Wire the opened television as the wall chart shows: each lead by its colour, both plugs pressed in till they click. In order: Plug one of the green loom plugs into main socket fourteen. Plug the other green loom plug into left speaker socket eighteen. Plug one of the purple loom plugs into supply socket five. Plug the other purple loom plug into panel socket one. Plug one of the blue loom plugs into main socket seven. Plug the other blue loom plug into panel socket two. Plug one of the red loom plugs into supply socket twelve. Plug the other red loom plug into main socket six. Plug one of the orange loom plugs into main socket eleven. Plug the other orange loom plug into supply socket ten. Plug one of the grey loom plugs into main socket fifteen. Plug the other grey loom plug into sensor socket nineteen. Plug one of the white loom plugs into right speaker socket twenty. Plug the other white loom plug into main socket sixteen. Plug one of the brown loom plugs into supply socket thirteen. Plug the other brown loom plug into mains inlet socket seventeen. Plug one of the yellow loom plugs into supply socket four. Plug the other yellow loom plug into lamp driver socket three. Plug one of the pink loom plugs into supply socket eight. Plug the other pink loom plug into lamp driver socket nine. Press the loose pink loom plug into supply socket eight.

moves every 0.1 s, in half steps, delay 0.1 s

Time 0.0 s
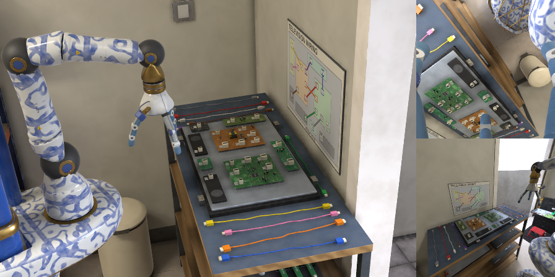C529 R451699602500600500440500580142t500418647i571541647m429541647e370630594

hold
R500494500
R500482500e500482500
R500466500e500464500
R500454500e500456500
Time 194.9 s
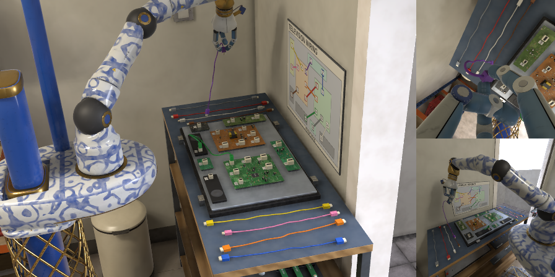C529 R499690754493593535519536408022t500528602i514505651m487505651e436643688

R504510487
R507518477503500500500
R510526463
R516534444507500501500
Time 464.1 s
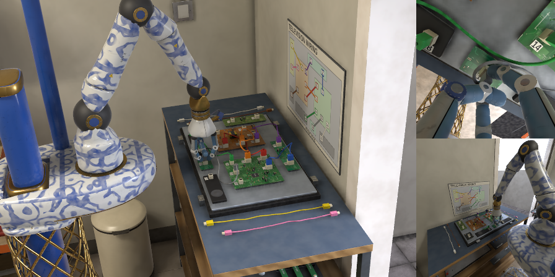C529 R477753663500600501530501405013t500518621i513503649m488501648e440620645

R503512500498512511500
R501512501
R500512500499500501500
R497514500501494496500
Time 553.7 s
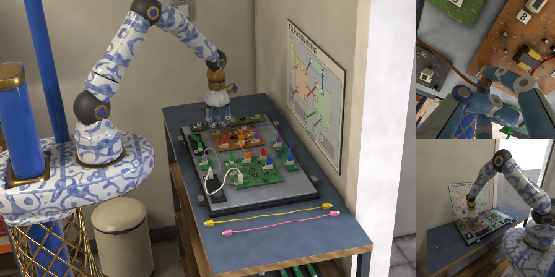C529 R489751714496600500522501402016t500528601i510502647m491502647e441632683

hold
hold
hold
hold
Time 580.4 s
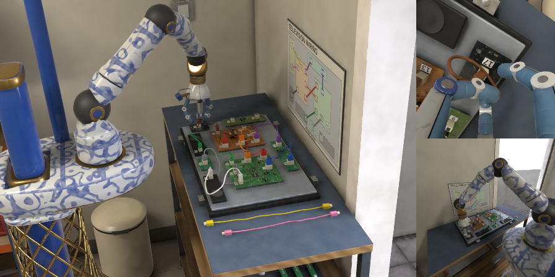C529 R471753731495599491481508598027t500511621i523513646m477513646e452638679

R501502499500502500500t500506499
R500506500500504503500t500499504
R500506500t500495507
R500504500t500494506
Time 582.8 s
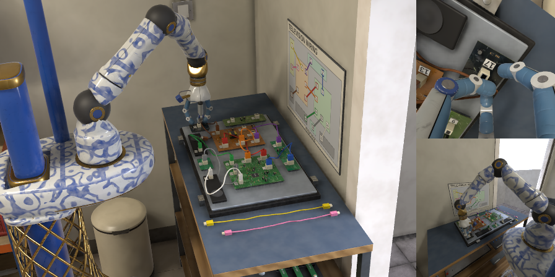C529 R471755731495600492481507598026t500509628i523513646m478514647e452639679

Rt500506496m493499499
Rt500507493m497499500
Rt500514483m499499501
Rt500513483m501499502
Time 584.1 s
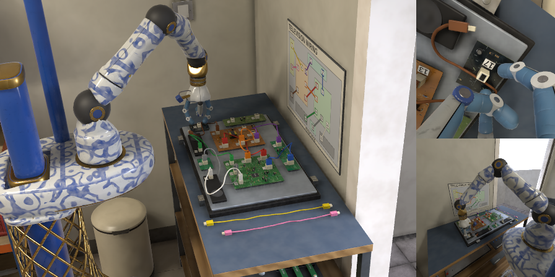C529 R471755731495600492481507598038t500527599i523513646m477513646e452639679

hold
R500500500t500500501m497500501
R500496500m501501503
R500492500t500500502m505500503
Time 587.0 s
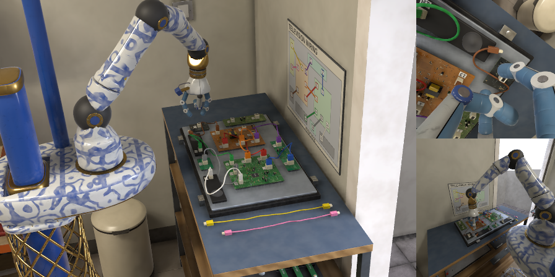C529 R470739715488599508473489596038t500529603i523513646m477513646e451628650

R488520484565476521500
R489518485565476518500
R492514488557480514500
R494510492540488510500
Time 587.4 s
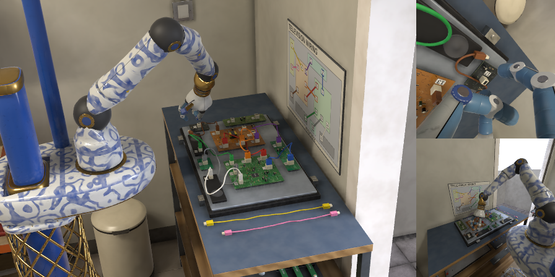C529 R468743713471584546462446575038t500529603i523513646m477513646e465642622

R496506496527494506500
hold
R499502499504500501500
hold
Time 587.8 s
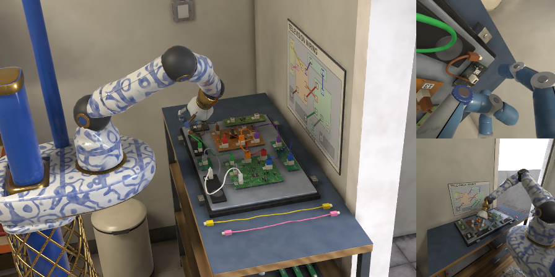C529 R467743713466574558461433564038t500529603i523513646m477513646e468650613

R500500500
hold
hold
Ri497498500m503499500
hold
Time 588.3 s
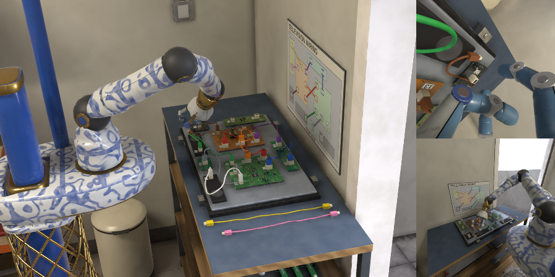C529 R467743713466574558462433563038t500529603i523513646m477513646e468650613

hold
hold
hold
hold
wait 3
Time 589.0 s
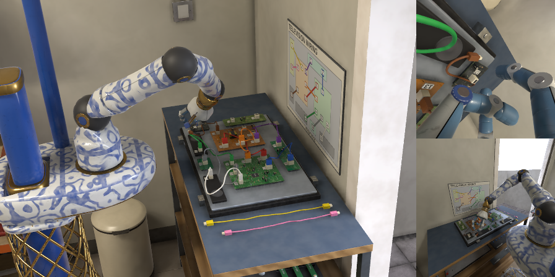C529 R467743713466574558462433563034t500529603i520511646m480512646e468650613

hold
hold
R499500499
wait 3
R500510500
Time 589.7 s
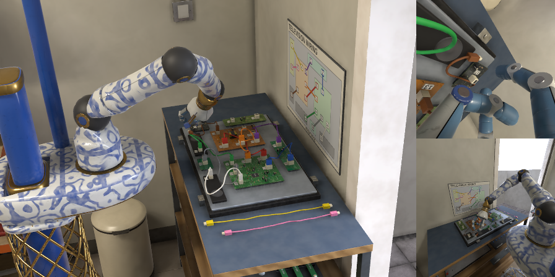C529 R467744713466574558462433563034t500529603i520511646m480512646e468650613

R499522499
R500534497
R500540497
R500538497
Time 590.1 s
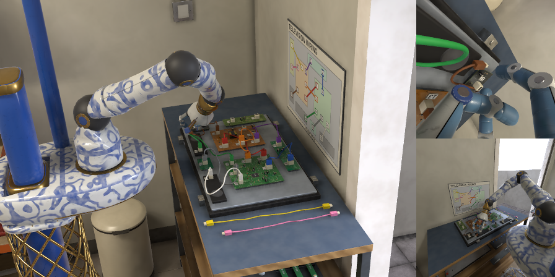C529 R467751712466574558462433563034t500529603i520511646m480512646e471654614

R500530500499500499500
R500520500
R500512500
hold
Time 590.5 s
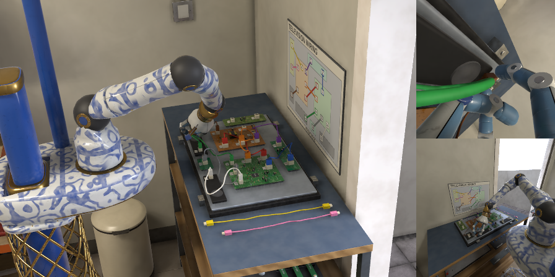C529 R467756712466574558461433564034t500529603i520511646m480512646e472657615

hold
hold
Ri492496501m508495501
hold
Ri491495501m508495501
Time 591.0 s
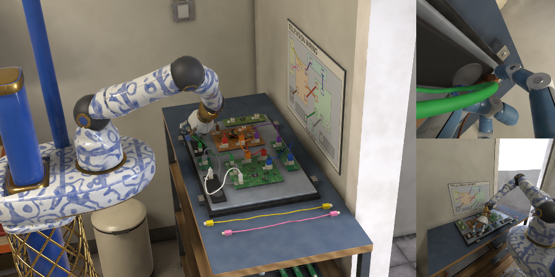C529 R467756712466574557461433564030t500529603i517510647m483510647e472657615

Ri490494498m510494498
Ri489494497
Ri486492494m508496497
Rm512494495
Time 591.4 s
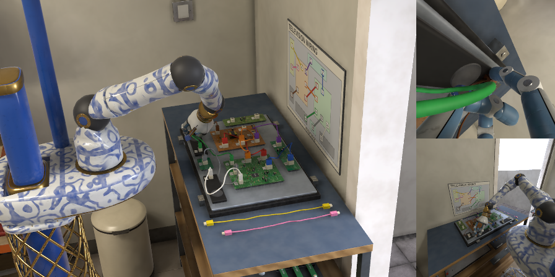C529 R466755712466574557461433564021t500529603i512507649m489506648e472657615

hold
Rm512494494
hold
Rt500500499
hold
R503500500i487494494
R503488500
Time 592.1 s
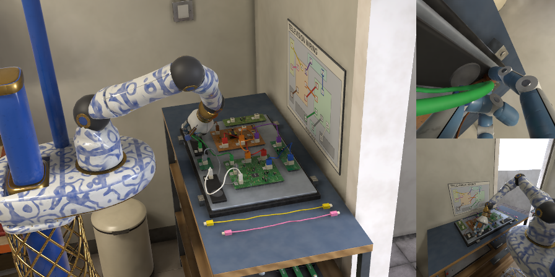C529 R466755712466574557461433563020t500529602i512506649m490505648e472657615

R504474498t500500501
R501466499i487498495m510498496
R497468500i488500495
R499480501t500499499m511500496
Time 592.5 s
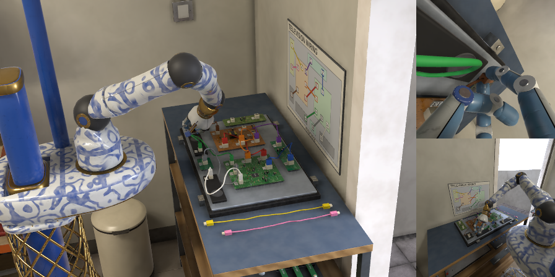C529 R467750712466575557461433564018t500529603i511503648m490502647e470653614

Rt500499498i489499495
Rm512499495
hold
R500498500
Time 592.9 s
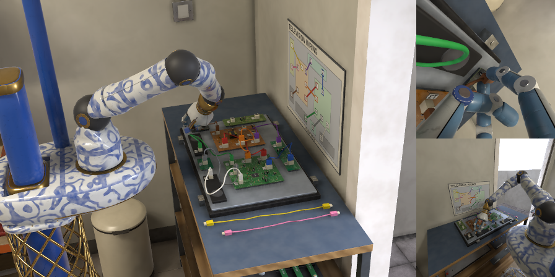C529 R467748712466574557461433564017t500528601i511503648m490502648e470652614

R500494500500498494500
R499488504499494486500
R499478510499490475500
R499468516496486463500
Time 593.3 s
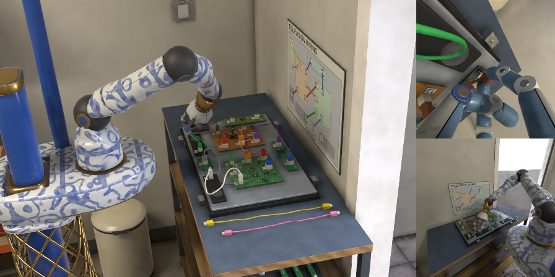C529 R467746713470577556454437563017t500528601i511503648m490502648e468650615

R497464519492482455500
R497466521492478449500
R497472524489476447500
R497478524486476447500
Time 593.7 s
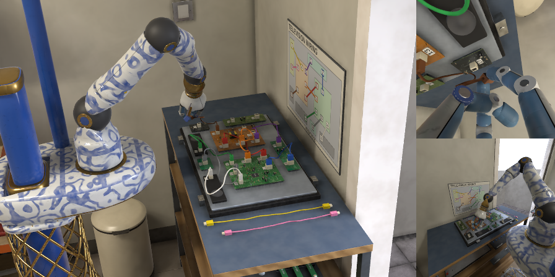C529 R467740717492587549427461556017t500528601i511504648m490502648e457633626

R497480527485476448500
R497482524482476448500
R498482523481478453500e396462592
R500482521481480458500e408478573
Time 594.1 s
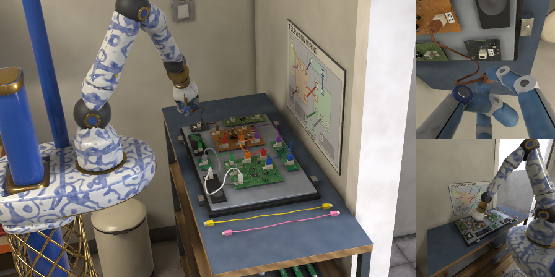C529 R466737722518590539409499542017t500528601i511504648m490502648e437618648

R501486520480480460500e414488570
R498490523475480456500e428498567
R500496527471478452500e448508563
R503504532471478452500e465520565
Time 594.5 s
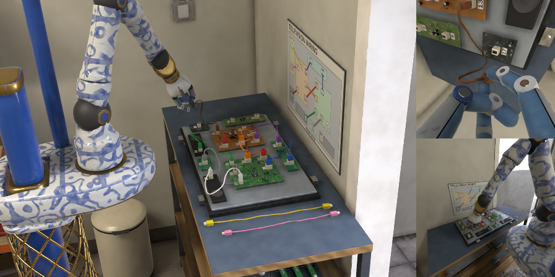C529 R466735727543586528410538520017t500528601i511504648m490502648e417616666

R503514532470480453500e478530572
R500522533468482455500
R500528530471484460500
R501530525475488469500
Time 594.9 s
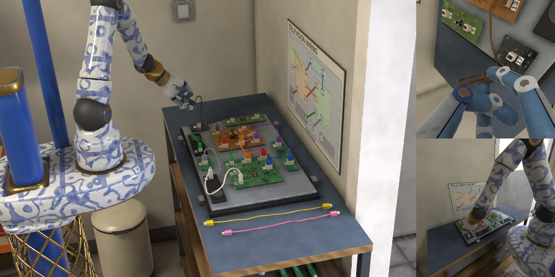C529 R467739734565574519425566496017t500528601i511504648m490502648e413623681

R501528517482492478500
R499522510491496486500
R500514506495498493500
R501508501
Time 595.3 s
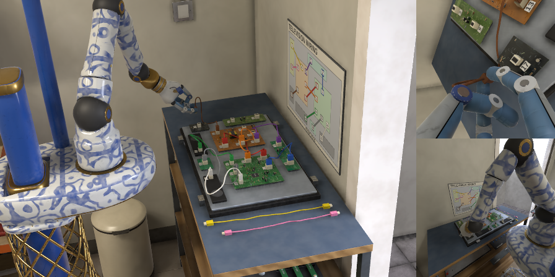C529 R467743737572568515433573487017t500528601i511504648m490502648e412629689

hold
hold
hold
R501500493499498501500
R503502481496496502500
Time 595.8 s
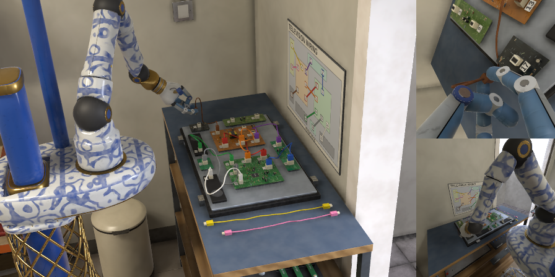C529 R467744737572568515434573486017t500528601i511504648m490502648e412629690

R506506467493494502500
R505510462490492505500
R504512469490494505500
R508514480493496502500
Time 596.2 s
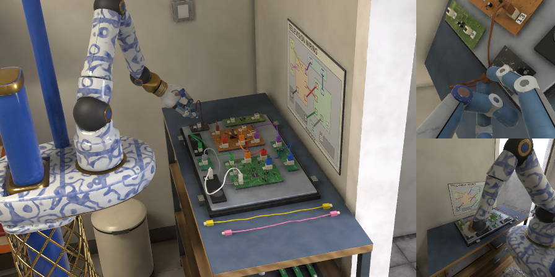C529 R468746730570570514433571479017t500528601i511504648m490502648e414628687

R507512493
R503508500
R500504503
hold
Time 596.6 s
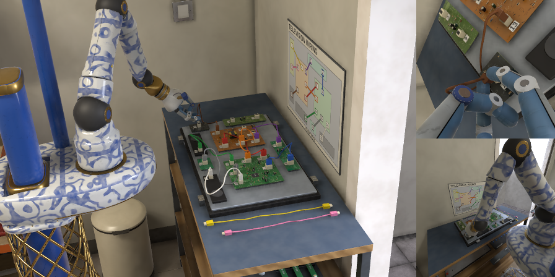C529 R469748728569571514433570476017t500528601i511504648m490502648e414629689

hold
hold
R500504500
R500506500
R501506501
